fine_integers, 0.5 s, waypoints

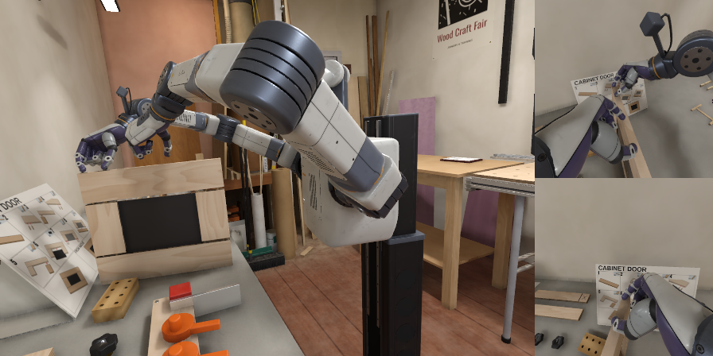R 692 -37 324, 1 62 -79, 100 -1 0, 21, tips 17 22 124, 15 73 125, 6 44 73, -10 41 65, -21 39 59. L 539 -19 344, 0 -62 -79, -100 0 0, 32, tips 15 -15 124, 15 -79 125, 7 -44 75, -10 -40 66, -22 -39 60. Base. Camera 359 720 386, -15 -97 -18, -98 16 -8
69209,-3679,32365,-18458,-18356,-6383,2139,1739,2197,12354,1546,7313,12468,624,4358,7273,-1036,4069,6454,-2144,3940,5851,53932,-1860,34438,18393,-18361,6330,3158,1512,-1453,12406,1497,-7854,12521,662,-4366,7456,-1013,-3985,6623,-2159,-3909,5968,0,0,0

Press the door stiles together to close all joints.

69227,-3695,31945,-18479,-18354,-6322,2469,1536,1906,12386,1517,7412,12481,621,4362,7216,-1046,4072,6461,-2114,3938,5858,46750,-2347,34011,18375,-18369,6267,3144,1523,-1477,12408,1494,-7838,12520,663,-4367,7467,-1018,-3976,6624,-2139,-3920,6013,-1,0,2
